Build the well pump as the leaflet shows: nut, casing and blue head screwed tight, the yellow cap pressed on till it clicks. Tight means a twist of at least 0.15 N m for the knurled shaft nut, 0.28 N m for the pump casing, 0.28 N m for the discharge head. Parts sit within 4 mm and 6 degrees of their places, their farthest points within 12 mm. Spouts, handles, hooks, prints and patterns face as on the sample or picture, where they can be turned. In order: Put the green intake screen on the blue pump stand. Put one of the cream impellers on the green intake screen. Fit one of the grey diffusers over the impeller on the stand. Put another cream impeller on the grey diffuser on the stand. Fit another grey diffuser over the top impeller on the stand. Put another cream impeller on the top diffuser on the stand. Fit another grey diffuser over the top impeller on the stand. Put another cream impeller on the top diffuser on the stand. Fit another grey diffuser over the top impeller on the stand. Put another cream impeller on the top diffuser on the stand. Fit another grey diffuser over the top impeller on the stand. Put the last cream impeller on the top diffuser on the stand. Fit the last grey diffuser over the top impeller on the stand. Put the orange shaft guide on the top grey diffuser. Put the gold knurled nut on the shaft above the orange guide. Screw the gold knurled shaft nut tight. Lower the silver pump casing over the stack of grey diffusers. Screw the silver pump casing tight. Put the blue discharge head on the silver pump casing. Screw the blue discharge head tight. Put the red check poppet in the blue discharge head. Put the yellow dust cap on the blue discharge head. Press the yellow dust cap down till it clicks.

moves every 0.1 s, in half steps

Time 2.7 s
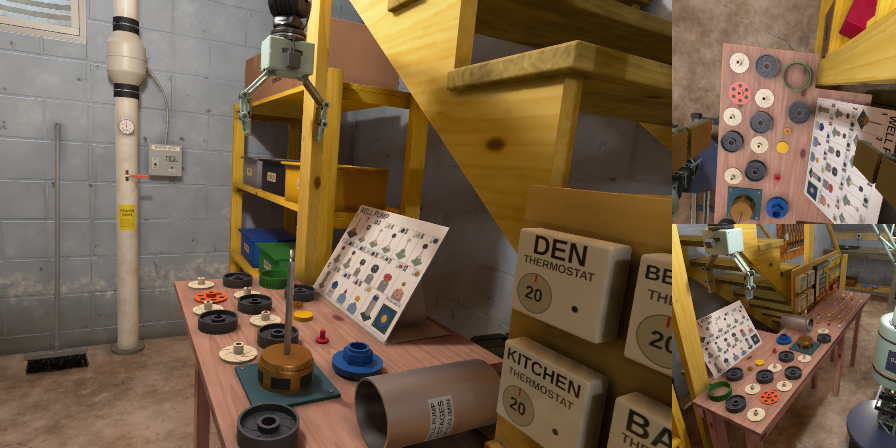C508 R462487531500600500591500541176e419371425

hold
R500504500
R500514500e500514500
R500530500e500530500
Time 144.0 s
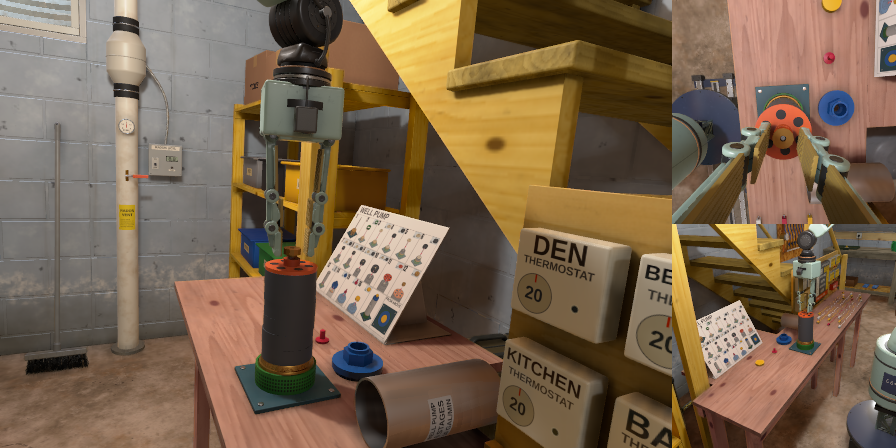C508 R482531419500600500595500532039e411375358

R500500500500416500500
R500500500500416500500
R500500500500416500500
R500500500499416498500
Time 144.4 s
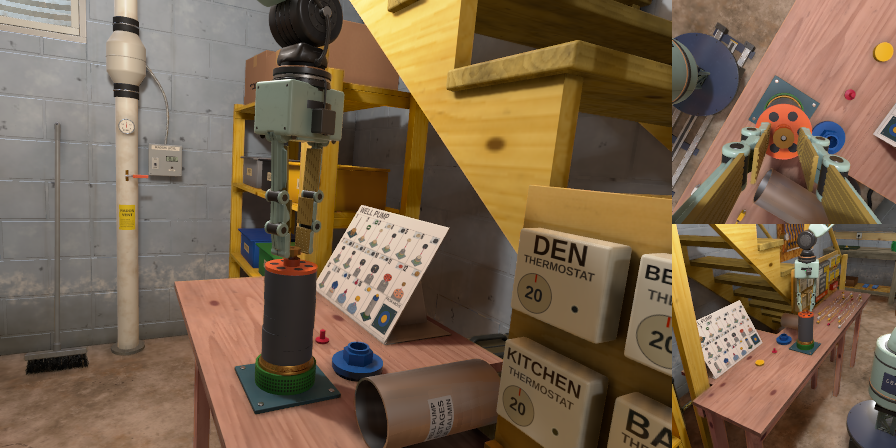C508 R482531419500600500558500581039e411375358

R500500500500416500500
R500500500500416500500
R502500499500416500500
R500500500500416500500
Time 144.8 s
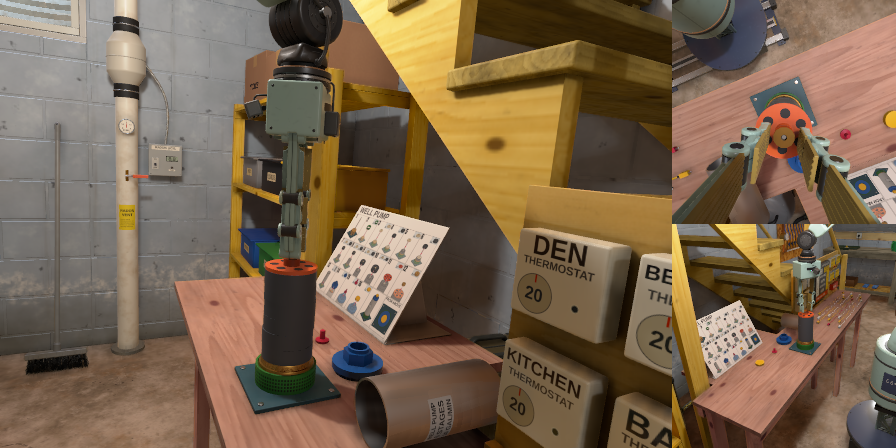C508 R482531418500600500500500600039e411375358

R500500500500416500478
R500500500500430500500
R500500500500452500500
R500500500500496500500
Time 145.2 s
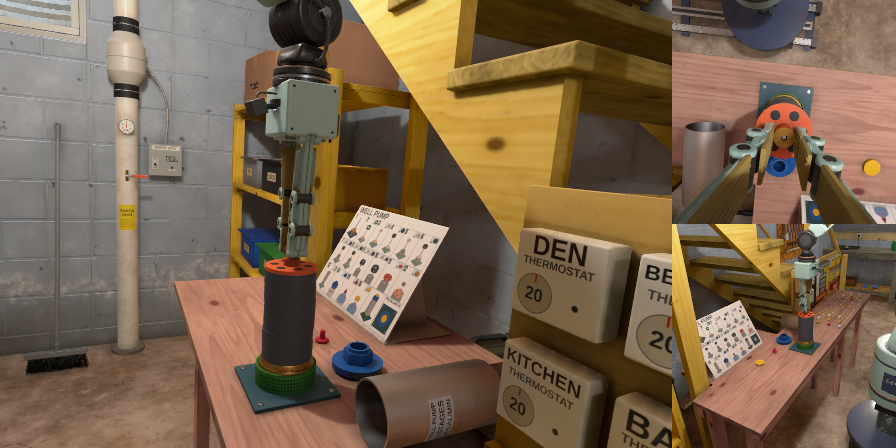C508 R482531419500600500458500591028e411375358

R500500500500546500500
R500500500500576500500
R500500500500584500500
R500500500500586500500
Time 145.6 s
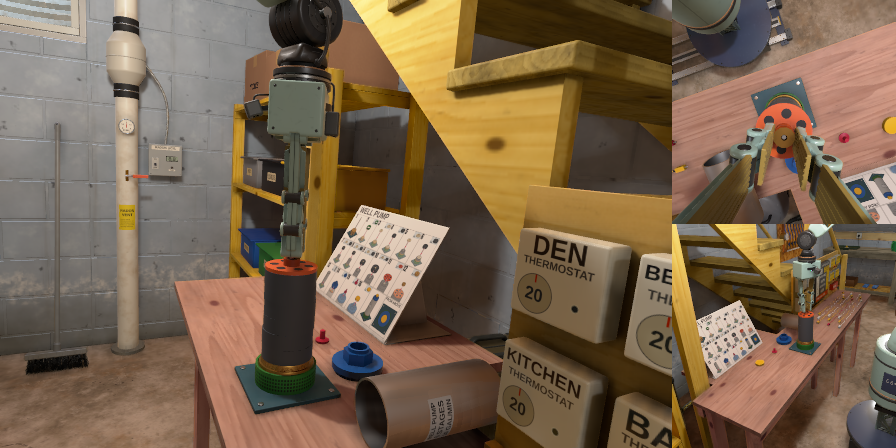C508 R482531418500600500502500600027e411375358

R500500500500584500500
R500500500500584500500
R500500500500584500500
R498500501500584500500
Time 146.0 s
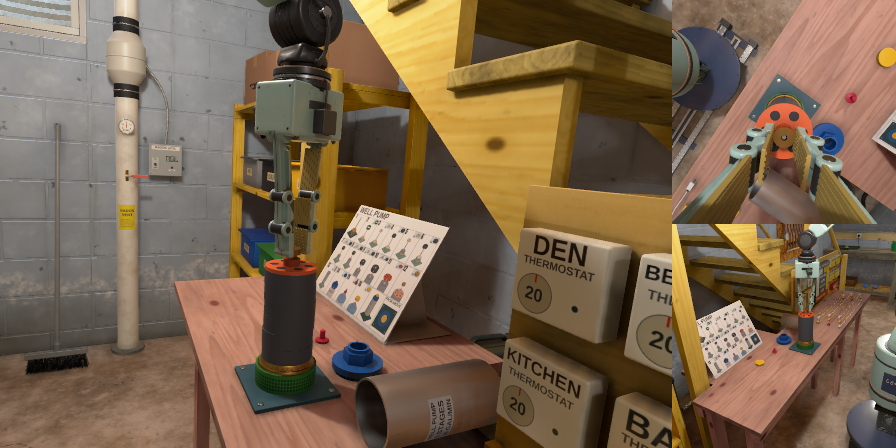C508 R482531418500600500566500575027e411375358

R499500503500584500500
R501500502500584500500
R501500502500584500500
R501500502500584500500
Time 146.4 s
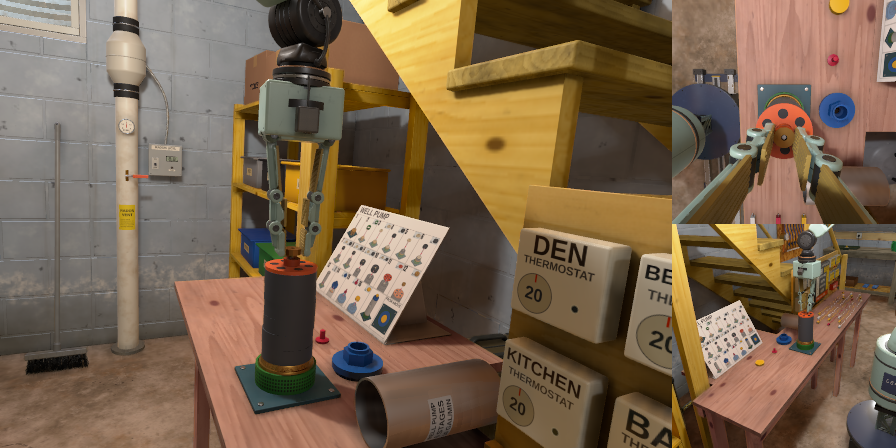C508 R482531418500600500595500531027e411375358

R501500502500584500500
R501500502500584500500
R501500502500584500500
R501500502500584500500
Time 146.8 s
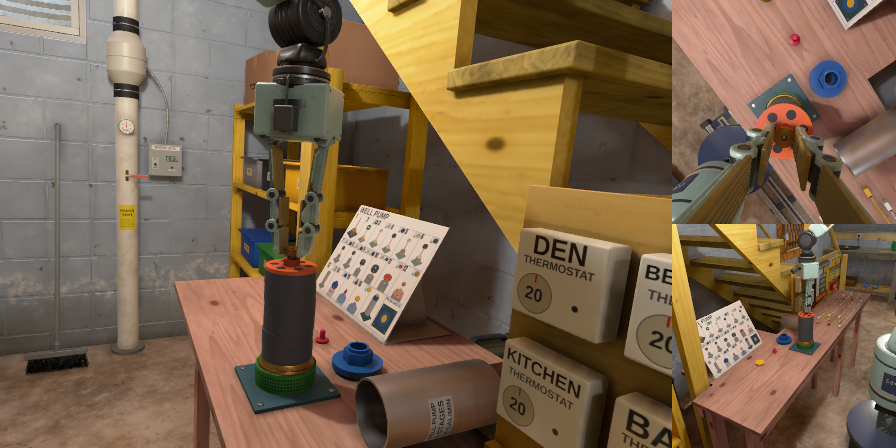C508 R482531418500600500593500463027e411375358

R501500502500584500500
R502500504500584500500
R503500501500584500500
R503500501500584500500
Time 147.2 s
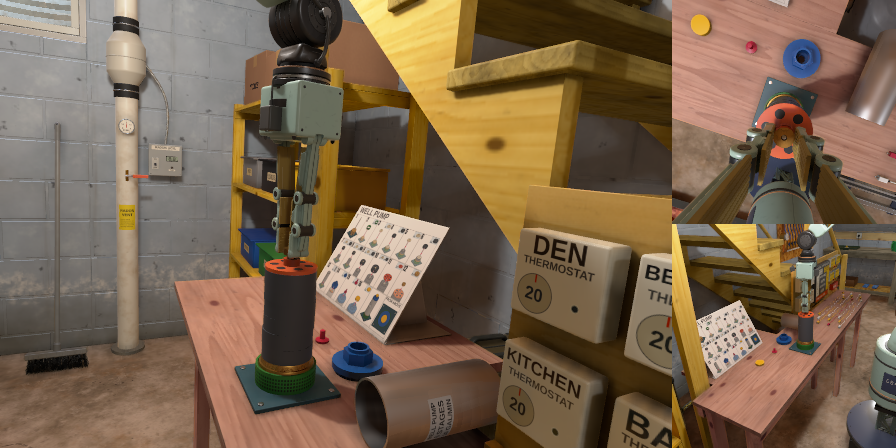C508 R482531418499600500554500416027e411375358

R503500501501584497500
R503500501499584498500
R503500501500584500500
R503500501500584500500
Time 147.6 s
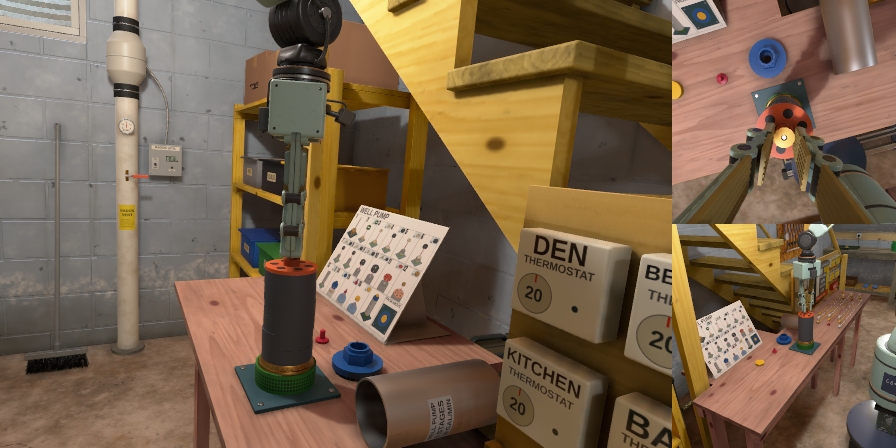C508 R482531418499600500495500400027e411375358

R503500501499584498500
R503500501499584498500
R504500500500584500500
R504500498500584500500
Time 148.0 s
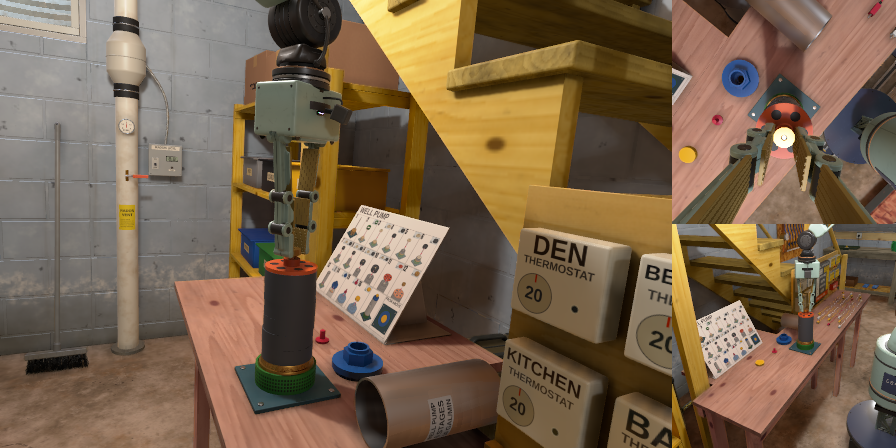C508 R482531419500600500438500421027e411375358

R504500498500584500500
R502500499499584498500
R502500499499584498500
R502500499500584500500
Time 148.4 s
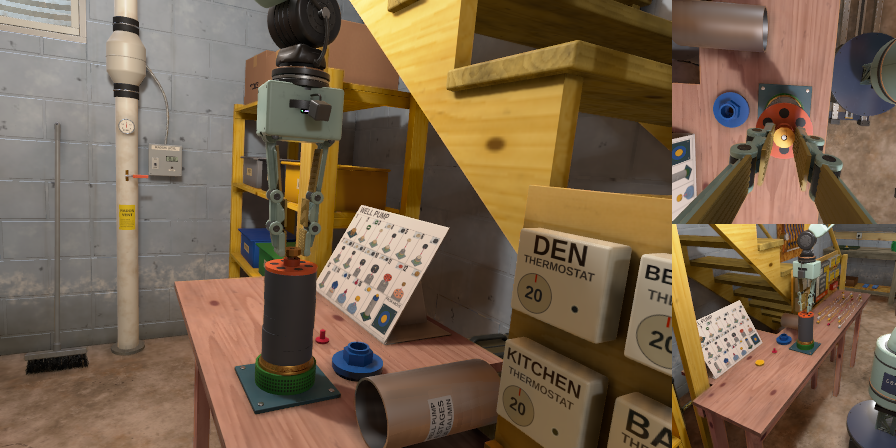C508 R482531419500600500404500471027e411375358

R504500498500584500500
R502500499500584500500
R502500499500584500500
R501500497500584500500
